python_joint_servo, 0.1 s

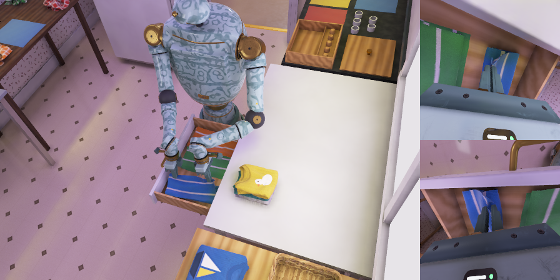R joints 36 -13 -24 64 146 100 78, 535 -26 754, 22 3 -98, -97 -14 -22, 8. L joints 47 18 -63 79 60 -109 3, 508 146 755, 21 23 -95, 97 7 23, 2. Torso joints 336. Base. Camera 1321 652 2279, -54 -30 -79, -36 93 -11
right.servo_j([0.620, -0.221, -0.417, 1.111, 2.548, 1.738, 1.362])
right.gripper.move(0.008)
left.servo_j([0.819, 0.306, -1.105, 1.387, 1.046, -1.907, 0.050])
left.gripper.move(0.002)
torso.move(0.336)
base.move(0.000, 0.000, 0.000)

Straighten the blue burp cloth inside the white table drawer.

right.servo_j([0.625, -0.198, -0.453, 1.191, 2.541, 1.794, 1.378])
right.gripper.move(0.004)
left.servo_j([0.839, 0.322, -1.090, 1.438, 1.064, -1.953, 0.068])
left.gripper.move(0.003)
